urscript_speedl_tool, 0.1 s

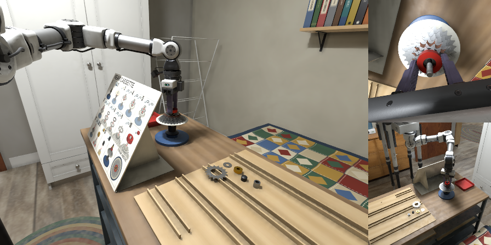R -42 234 730, 1 100 1, 29 -1 96, 43. Base. Camera 377, 1 38 93, 100 -3 0

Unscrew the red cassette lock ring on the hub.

speedl(in_tool([0.000, 0.000, 0.000, -0.01, 0.02, -2.05]), a=5)
rq_move(178)
set_base([0.000, 0.000, 0.00])
